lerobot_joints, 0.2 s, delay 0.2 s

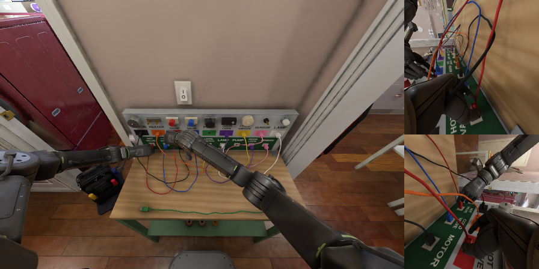R joints 46 0 -58 75 23 -44 -45, 606 145 959, 76 -1 -65, 1 100 0, 11, tips 13 23 104, 13 56 105, 5 37 60, -8 34 53, -19 33 48. L joints 80 51 -129 72 39 25 -19, 607 296 861, 77 -1 -64, 1 100 0, 11, tips 13 -22 104, 13 -57 105, 6 -35 60, -8 -34 54, -18 -33 48. Torso joints 789. Base. Head 0 45. Camera 136 2 1462, 71 0 -71, 0 -100 0
{"right_j1.pos": 46.3, "right_j2.pos": -0.2, "right_j3.pos": -57.9, "right_j4.pos": 75.4, "right_j5.pos": 22.7, "right_j6.pos": -44.2, "right_j7.pos": -45.1, "right_grip.pos": 14, "right_thumb_x.pos": 13.0, "right_thumb_y.pos": 22.5, "right_thumb_z.pos": 104.0, "right_index_x.pos": 13.3, "right_index_y.pos": 56.4, "right_index_z.pos": 105.2, "right_middle_x.pos": 5.1, "right_middle_y.pos": 36.7, "right_middle_z.pos": 59.9, "right_ring_x.pos": -8.4, "right_ring_y.pos": 34.2, "right_ring_z.pos": 52.9, "right_little_x.pos": -18.6, "right_little_y.pos": 33.5, "right_little_z.pos": 47.5, "left_j1.pos": 79.5, "left_j2.pos": 50.7, "left_j3.pos": -128.5, "left_j4.pos": 71.8, "left_j5.pos": 39.2, "left_j6.pos": 25.0, "left_j7.pos": -19.2, "left_grip.pos": 14, "left_thumb_x.pos": 12.8, "left_thumb_y.pos": -22.2, "left_thumb_z.pos": 104.2, "left_index_x.pos": 12.9, "left_index_y.pos": -56.8, "left_index_z.pos": 105.2, "left_middle_x.pos": 5.6, "left_middle_y.pos": -35.0, "left_middle_z.pos": 60.2, "left_ring_x.pos": -8.2, "left_ring_y.pos": -33.9, "left_ring_z.pos": 53.6, "left_little_x.pos": -17.7, "left_little_y.pos": -32.7, "left_little_z.pos": 48.3, "t1.pos": 789.4, "forward.pos": 0.0, "left.pos": 0.0, "turn_left.pos": 0.0, "pan.pos": 0.0, "tilt.pos": 45.0}

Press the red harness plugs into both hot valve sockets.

{"right_j1.pos": 46.5, "right_j2.pos": -0.4, "right_j3.pos": -57.9, "right_j4.pos": 74.4, "right_j5.pos": 23.1, "right_j6.pos": -43.6, "right_j7.pos": -45.5, "right_grip.pos": 5, "right_thumb_x.pos": 12.7, "right_thumb_y.pos": 28.0, "right_thumb_z.pos": 104.1, "right_index_x.pos": 13.3, "right_index_y.pos": 49.7, "right_index_z.pos": 105.3, "right_middle_x.pos": 5.6, "right_middle_y.pos": 36.9, "right_middle_z.pos": 62.8, "right_ring_x.pos": -8.3, "right_ring_y.pos": 34.2, "right_ring_z.pos": 55.1, "right_little_x.pos": -18.2, "right_little_y.pos": 32.3, "right_little_z.pos": 49.9, "left_j1.pos": 78.8, "left_j2.pos": 50.4, "left_j3.pos": -127.5, "left_j4.pos": 70.7, "left_j5.pos": 36.5, "left_j6.pos": 25.6, "left_j7.pos": -16.9, "left_grip.pos": 3, "left_thumb_x.pos": 12.8, "left_thumb_y.pos": -29.3, "left_thumb_z.pos": 104.3, "left_index_x.pos": 13.8, "left_index_y.pos": -49.2, "left_index_z.pos": 105.3, "left_middle_x.pos": 5.6, "left_middle_y.pos": -36.9, "left_middle_z.pos": 62.4, "left_ring_x.pos": -8.2, "left_ring_y.pos": -33.8, "left_ring_z.pos": 56.0, "left_little_x.pos": -18.2, "left_little_y.pos": -33.3, "left_little_z.pos": 50.1, "t1.pos": 789.9, "forward.pos": 0.2, "left.pos": 0.1, "turn_left.pos": 0.0, "pan.pos": 0.1, "tilt.pos": 45.1}
